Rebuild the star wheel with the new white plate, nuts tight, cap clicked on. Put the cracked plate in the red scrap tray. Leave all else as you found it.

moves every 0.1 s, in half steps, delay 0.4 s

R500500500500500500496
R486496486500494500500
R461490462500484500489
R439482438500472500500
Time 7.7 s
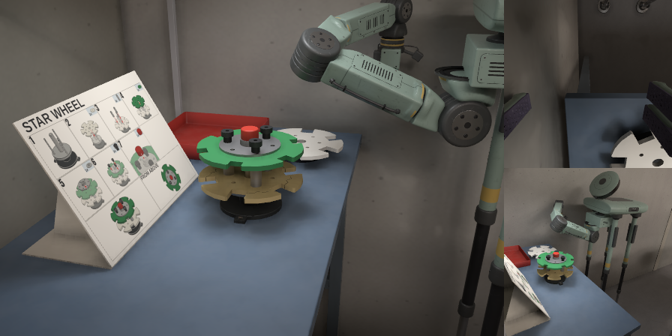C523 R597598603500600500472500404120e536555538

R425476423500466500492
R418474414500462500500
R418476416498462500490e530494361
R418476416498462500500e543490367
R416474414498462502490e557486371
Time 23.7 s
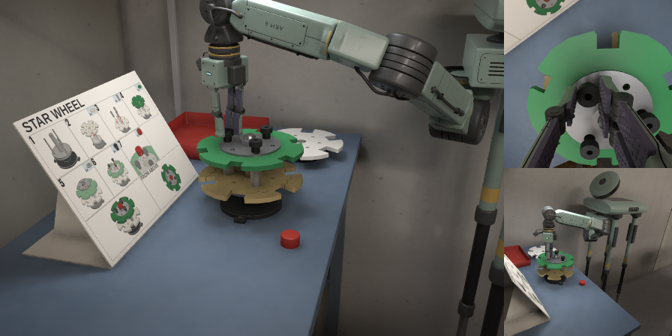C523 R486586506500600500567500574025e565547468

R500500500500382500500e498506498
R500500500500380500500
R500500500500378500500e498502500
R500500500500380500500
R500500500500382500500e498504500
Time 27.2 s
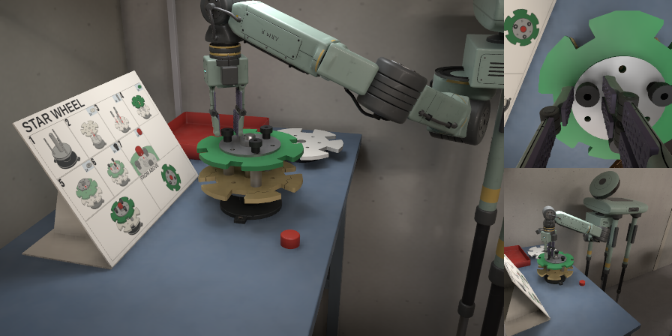C523 R486586506500600500600500500033e560557466

R500500498500620500500
R500500500500604500500e502496500
R500500500500520500500
R500500500500430500500e514472504
R500500500500388500500
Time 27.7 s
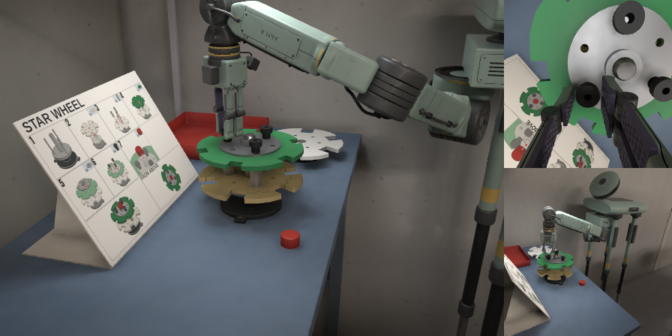C523 R486585506500600500544500410026e560557466

R502500500500378500500e508482503
R502500500500380500500
R502500500500382500500
R502500500500380500500
R500500500500382500500e507482505
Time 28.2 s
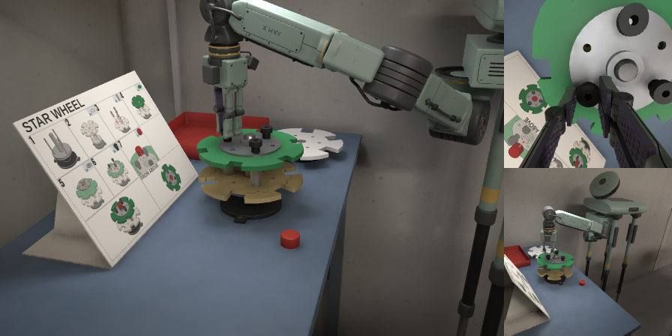C523 R486585506500600500575500434025e563552466

R500500500500382500500e502494502
R500500502500380500500e498502500
R500500502500378500500e498504500
R500500502500382500500e500502500
R500500502500382500500e500502500
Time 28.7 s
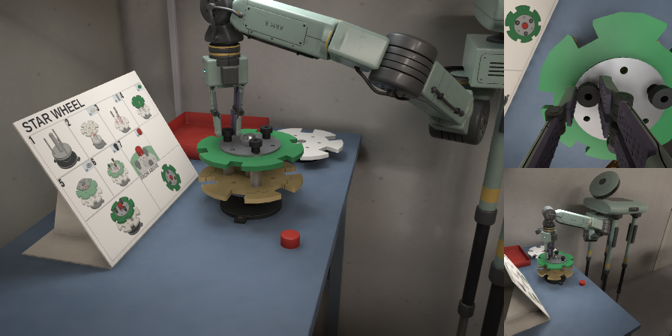C523 R486585506500600500588500548025e565547468

R500500500500378500500e500502498
R500500500500380500500
R500500500500380502500e500502498
R500500502500382502500
R498500500500380500500e500506498
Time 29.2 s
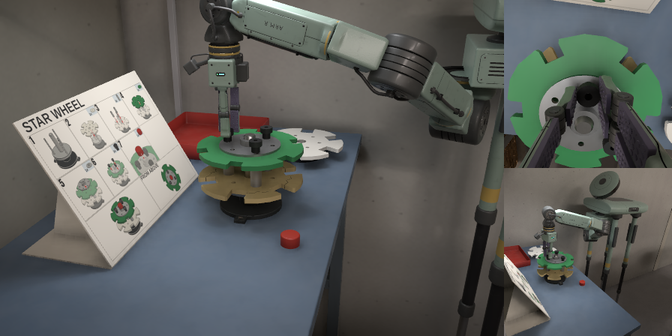C523 R486585506500600500495500600025e564547468

R498500500500378500500
R498500500500382500500e500504498
R500500500500382502500e500502498
R500500500500380502500
R500500500500380500500e506490503
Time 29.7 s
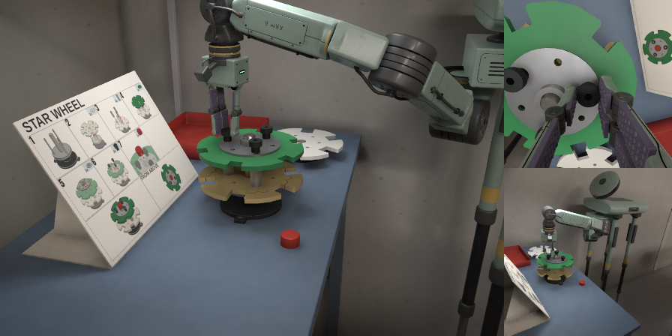C523 R486585506501600500407501538025e565546468

R500500500500396500510e500500500
R500500500500478500508
R500500500500568500500
R500500500500610500500
R500500500500616500500
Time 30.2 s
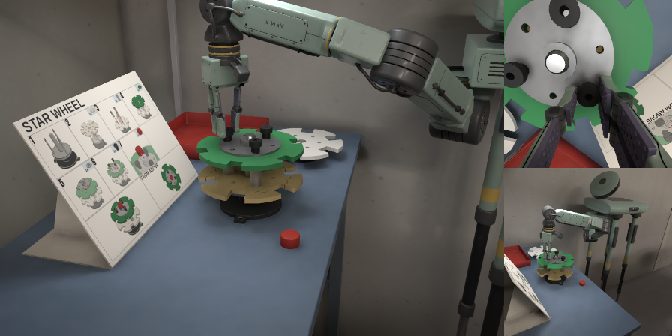C523 R486585506500600500423500437025e565546468

R500500500500614500500
R500500500500618500500
R500500500500618500500
R500502500500616500500
R500500500500616500500
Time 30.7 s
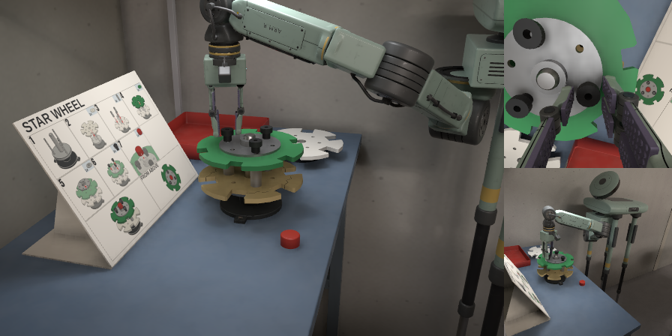C523 R486585506500600500402500520033e563551466

R500500500500616500500e498504500
R500500500500616500500
R500500500500618500500e498504500
R498502500500618500500e504494501
R500500500500614502500
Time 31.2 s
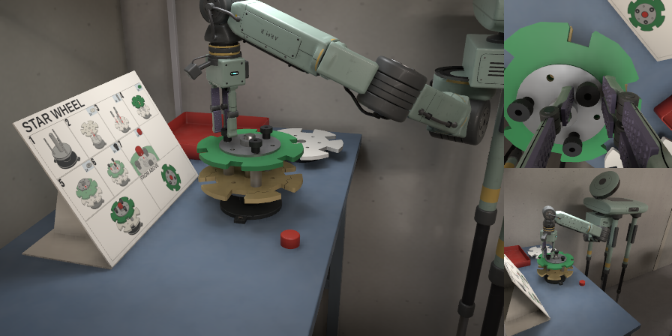C523 R486585506500600501473500596033e560556466

R500500498500616502500e500502498
R500500500500620500500e502496500
R500500500498616500500
R500500500500618500500e496506499
R500500500500618500500e502496500
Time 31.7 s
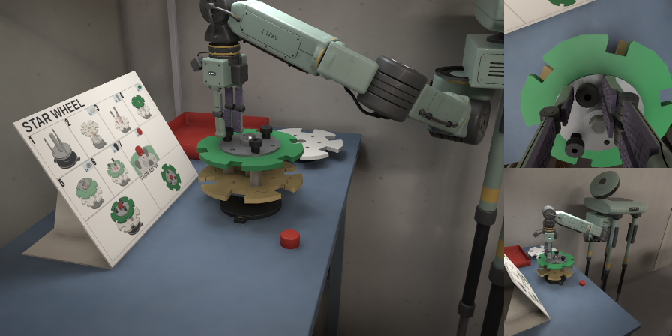C523 R486585506500600500566500575033e560556466

R500500500500616500500
R500500500500618500500e498500502
R500500500500614500500e500492502
R500500500498616500500
R500500500500618500486e496506499
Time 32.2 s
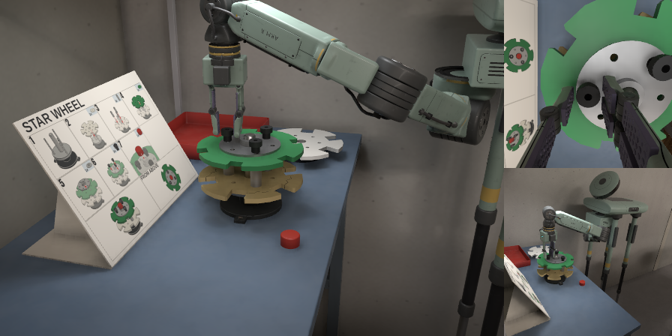C523 R486585506500600500597500474033e560556466

R500502500500616500500
R500500500500608500500
R500500500500570500500
hold
hold
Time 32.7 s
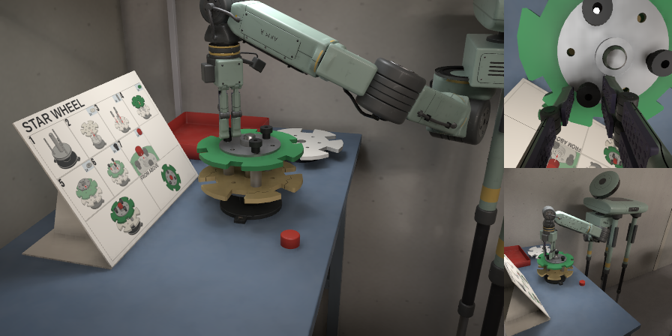C523 R486585506500600500511500401028e560558465

hold
hold
hold
R500500500500452500500
R500500500500402500500
R500500500500384500500e512472504
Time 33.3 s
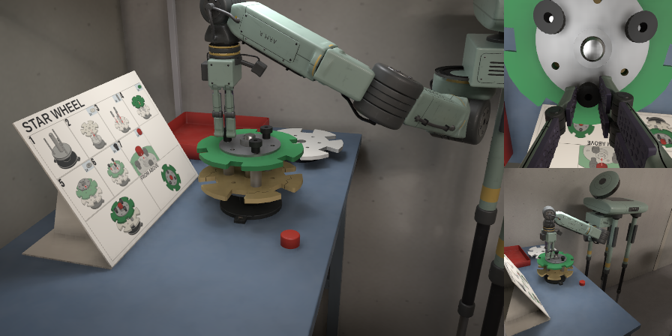C523 R486585506500600500480500402025e559559465

R500500500500384500500
R500500500500384500500
R500500500500384500500
R500500500500386500500
R500500500500384500500
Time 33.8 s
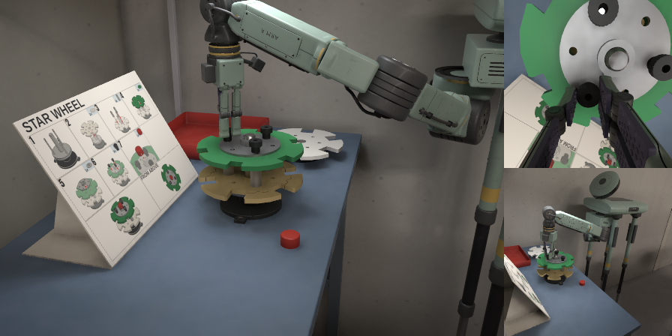C523 R486585506500600500547500412025e561556466

R502500500500382500500
R502500500500382500500e507482505
R502500500500380500500e504490503
R500500500500382500500e500502500
R500500500500384500500e500502500
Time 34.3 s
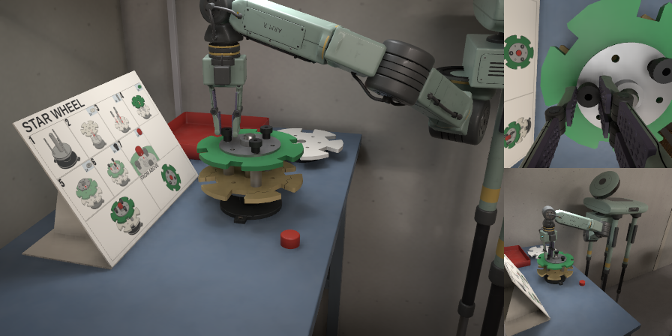C523 R486585506500600500599500512025e564548467

R500500500500382500500e502496500
R500500502500384500500e502500498
R500500502500384500500
R500500502500382500500e500502500
R500500500500382502500e500502498
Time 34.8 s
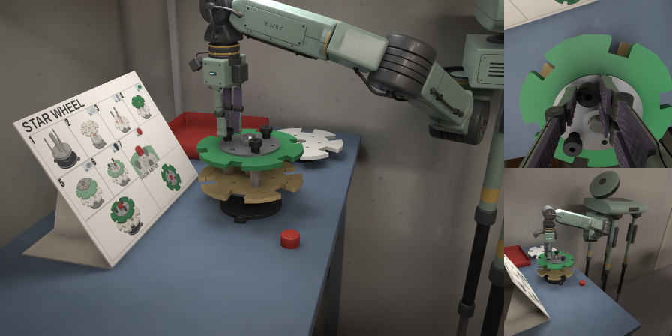C523 R486585506500600500533500594025e565547468

R500498500500382502500e499508496
R500500500500384500500
R500500502500382500500e500500500
R500500500500384500500e500500500
R500498500500382500500e498506498
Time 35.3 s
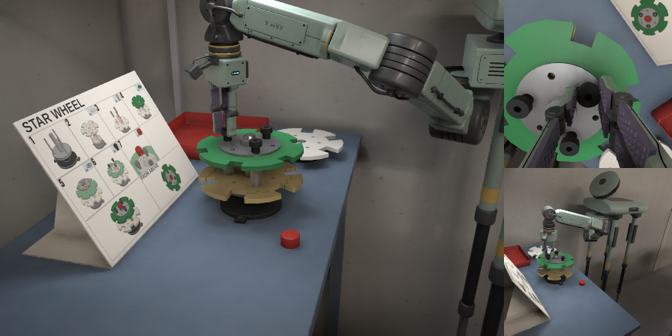C523 R486585506500600500431500573025e565547468

R500498500500380500500e500502500
R500498500500382500500
R500500500500398500510
R500500500500480500508
R500498500500570500500
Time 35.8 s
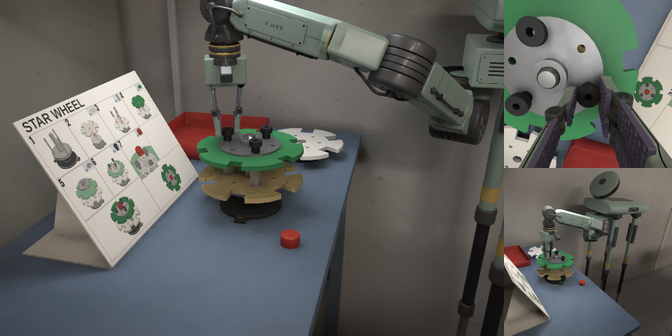C523 R486585506500600500404500471025e565547468

R498500500500612500500
R498500500500618500500
R500500500500616500500
R502500500500618500500
R500502500500618500500
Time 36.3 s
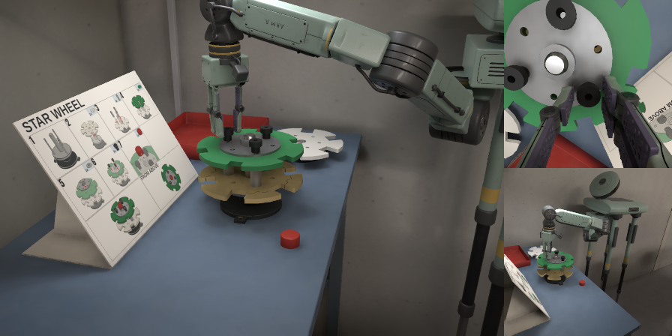C523 R486585506500600500403500477033e564548468

R500500500500618500500
R500500500500618502500
R500500500500620502500e494512497
R500500500498618500500e498502500
R500500500498620500500
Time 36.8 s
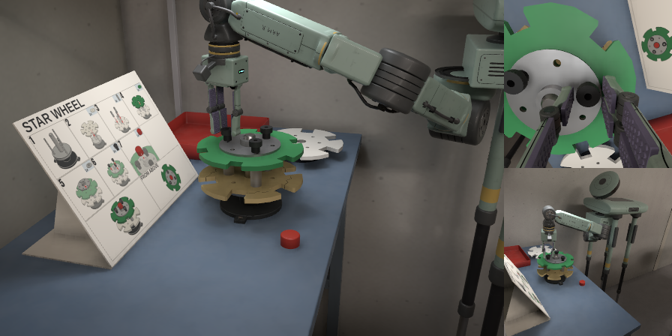C523 R486585506500600500427500569033e562553466

R500502500500616500500e500500500
R500502500500616500500e502496500
R500498500500616500500
R500500500500618500500e500496502
R500502500500618500500
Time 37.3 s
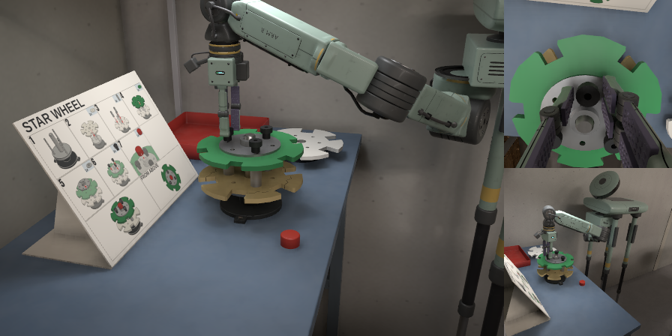C523 R486585506500600500541500591033e560556466

R500498500500620500500e498506500
R500500500500618500500e502494500
R500500500498618500500
R500500500498616500500e498506500
R500502500500616500500e502494500
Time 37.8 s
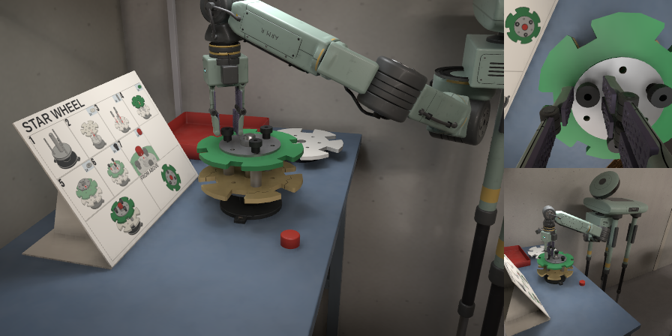C523 R486585506500600500599500515033e560556466

R500500500500618500500
R500498500500618500486
R500500500500618500500e492512501
R500500500500600500500e504490501
R500500500498518500500
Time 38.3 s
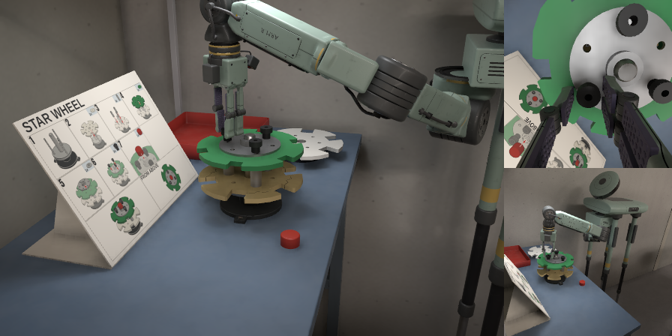C523 R486585506500600500558500419033e560556466

R500500500500430500500
R500500500500390500500e514472504
R500500500500380500500
R500500500500382500500e508484503
R500500500500384500500
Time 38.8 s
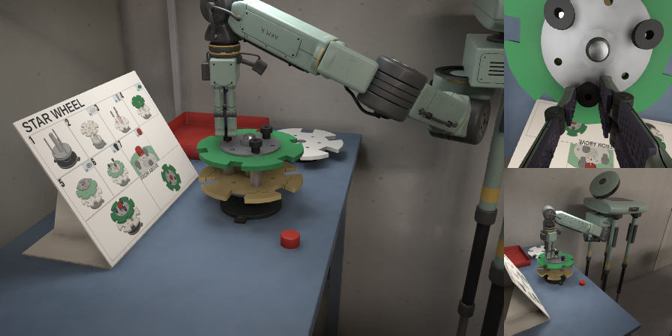C523 R486585506500600500510500401025e561555466

R500500500500384500500
R500500500500382500500
R500500500500382500500
R500500500500382500500e506490503
R500500500500382500500e498508498
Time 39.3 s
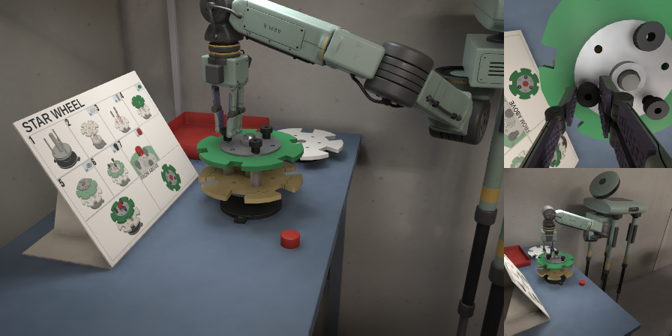C523 R486585506500600500594500466025e564549467

R500500500500382500500e498506498
R500500500500384500500e500504498
R500500500500382502500
R500500500500384502500e500502498
R500500500500382500500
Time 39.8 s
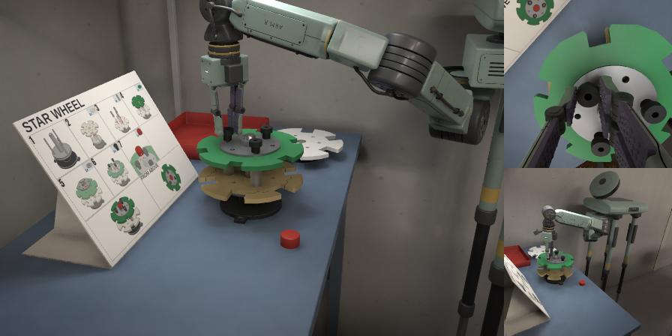C523 R486585506500600500572500569025e564547468

R500500500500380500500e496506497
R500500500500382500500
R500500500500382500500e500502500
R500500500500382500500e500500500
R500500500500382500500e500500500
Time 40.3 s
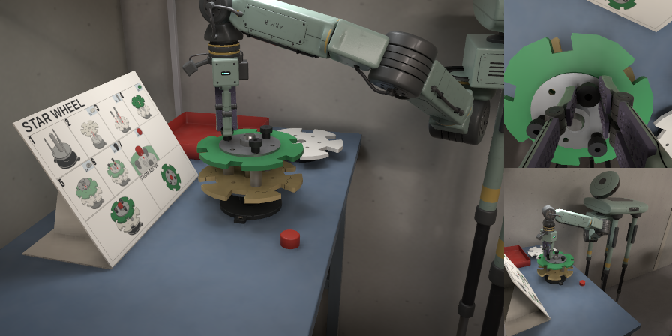C523 R486585506500600500470500595025e565547468

R500498500500382500500e502498500
R500498500500380500500e500500502
R500496500500384500500e498500502
R500496500500382500500
R500496500500390500500
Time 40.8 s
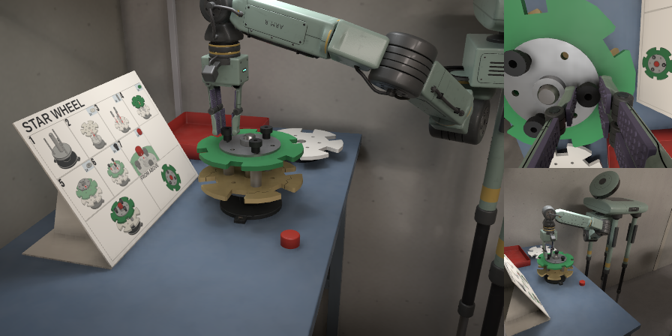C523 R486585506500600500404500526025e565547468

R500498500500430500500
R500498500500474500500
R500500500
hold
R500496502500504500500
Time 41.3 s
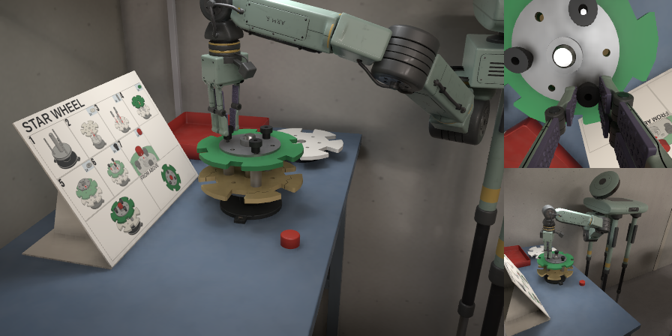C523 R486584506500600500428500430025e566544469

R501474506500524500500
R502452514500548500500
R508454538500572500500e481502515
R512474563498590500500
R516500581498604500500
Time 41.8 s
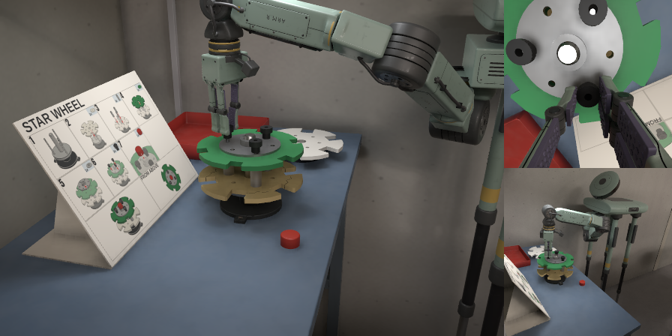C523 R486582506500600500427500432025e566543470

R517518586500608500500
R517532586502612500500
R516542581500610498500
R513554573500610500500
R512566565502612500500
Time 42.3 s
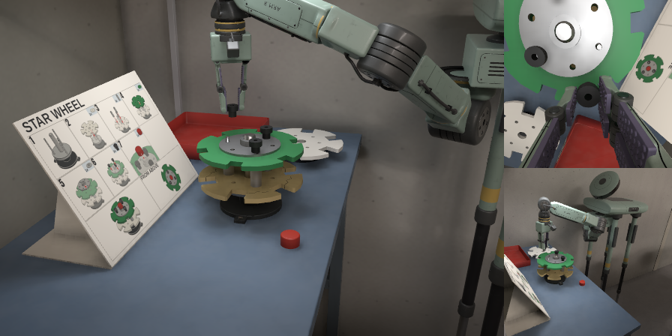C523 R489576521500600499400500501025e561544474

R512576552502612500500
R510582542500612500500e478546501
R505586531500612500500e484542498
R505590521500612500500
R502592512500612500500e491548491
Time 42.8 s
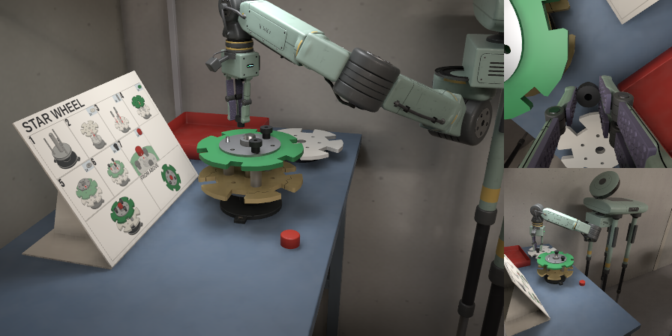C523 R493593542500600500462500592025e550558477

R501586508500602500500e497530491
R502564502500568500500
R502540500502528500500
R500518500
R500508500500502500510
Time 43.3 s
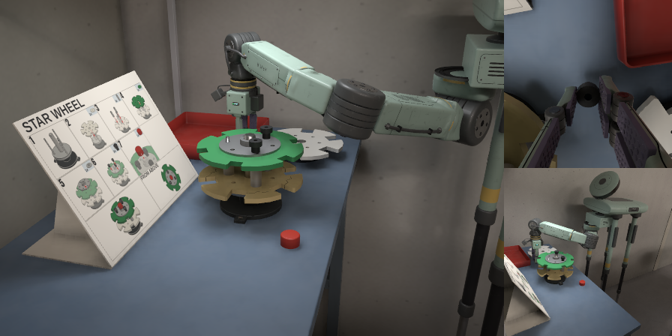C523 R494617548500600499559501581025e547569476

hold
hold
hold
hold
hold
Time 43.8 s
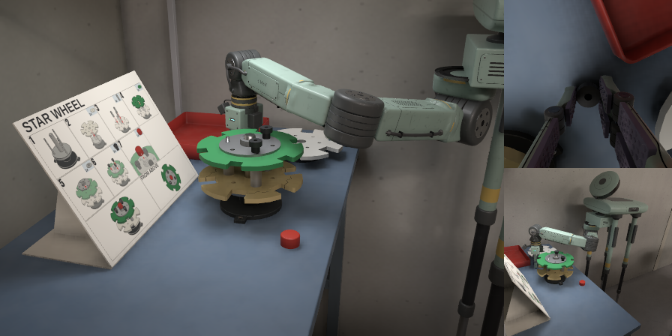C523 R495623548500600500569500572032e546572475

R500470500500514500500
R500436498500534500500
R501406494500562500500
R500394486500586500500e513440510
R502390474498598498500e517440507
R505390458498602500500e519460497
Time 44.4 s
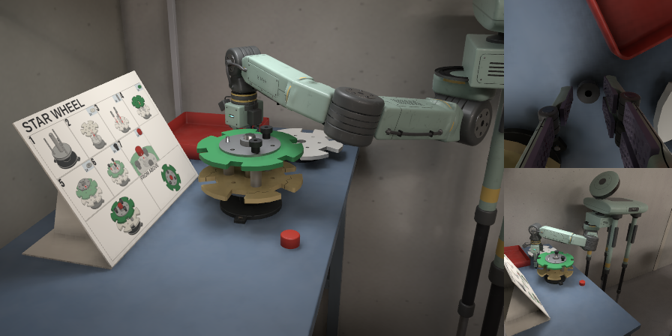C523 R495618548500600500575500567035e547571475

R507402440500602500500e531460485
R508420424500600500500e536466475
R511440407498602500500e544478462
R511462394498600500500e548492455
R512480386498600498500e552498450
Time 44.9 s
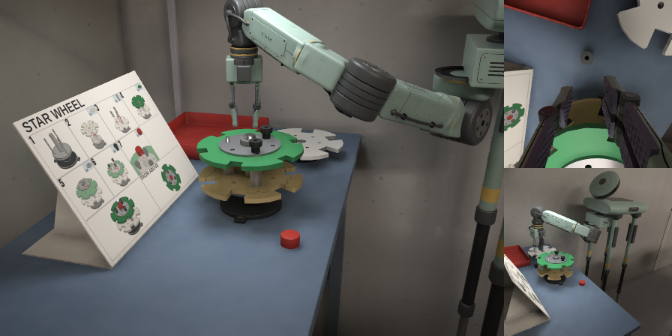C523 R495590541500600500599500489035e550559476

R514492383498600498500e552506450
R514502387500600500500e558502452
R511512388498598500500e555508456
R510522412498582500500e546504467
R507532444498562500500e530510476
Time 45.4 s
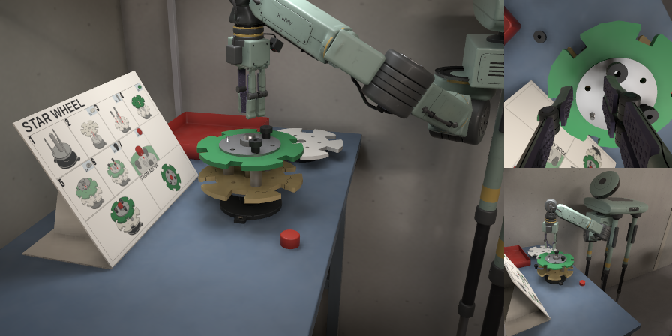C523 R499578510500600500541500409035e565554462

R502534472498536500500e517516484
R499530492500510500484
R500518500
hold
hold
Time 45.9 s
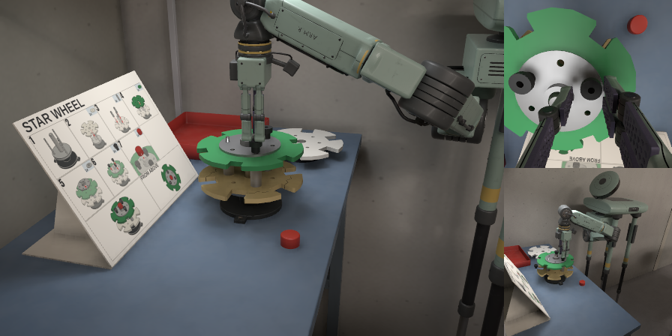C523 R501584490500600500477500403035e576557454

hold
hold
hold
hold
R500500500500452500490
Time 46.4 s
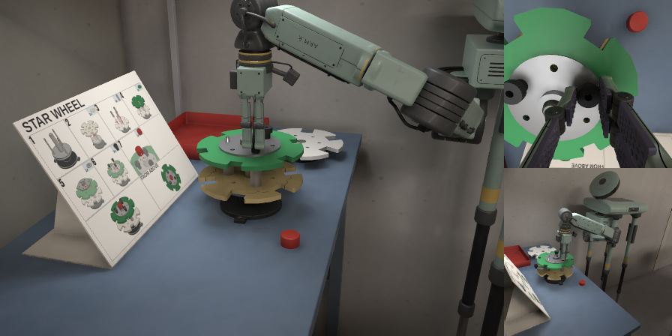C523 R501586490500600500476500403025e576559453

R500500500500402500500
R500500500500382500500
R500500498500382500500
R500500498500382500500e505482505
R500500498500380500500e500494502
R500500500500382500500e498500500
